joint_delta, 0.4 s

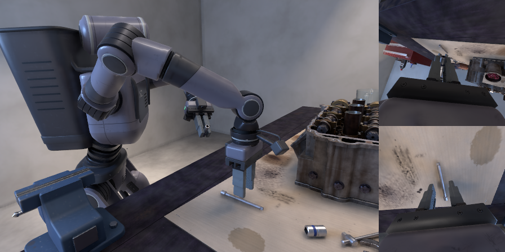R joints -42 134 11 83 -48 61 44, 461 -467 44, -1 0 -100, -67 -75 1, 35. L joints 100 -6 -98 86 -96 31 -151, 385 -245 121, 14 -77 -62, 96 26 -12, 13. Torso joints 325. Camera 329 -961 358, 1 96 -28, 100 -2 -5

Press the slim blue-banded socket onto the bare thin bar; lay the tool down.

R459496504499498464500493 L500500500500500500500487
